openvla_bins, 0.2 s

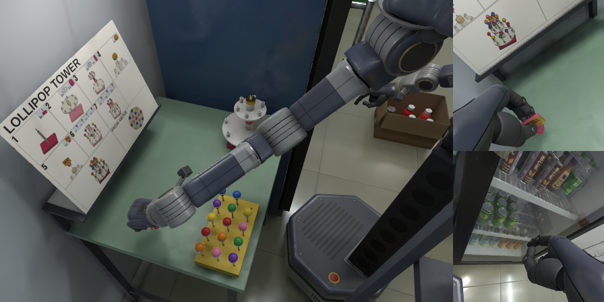R 560 -160 1204, 2 63 78, -65 -58 49, 0, tips 33 78 95, 29 110 122, 6 40 64, -10 37 59, -22 38 55. L -199 189 856, 4 55 83, 94 25 -22, 0, tips 15 -40 124, 24 -55 125, 6 -55 125, -10 -41 57, -21 -40 52. Base. Camera 1652, -1 -63 -78

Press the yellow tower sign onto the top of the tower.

128 128 128 128 128 128 0 128 128 128 128 128 128 128 128 128 128 128 128 128 128 128 144 98 125 128 128 128 0 128 128 128 128 128 128 128 128 128 128 128 128 128 127 127 128 128 128
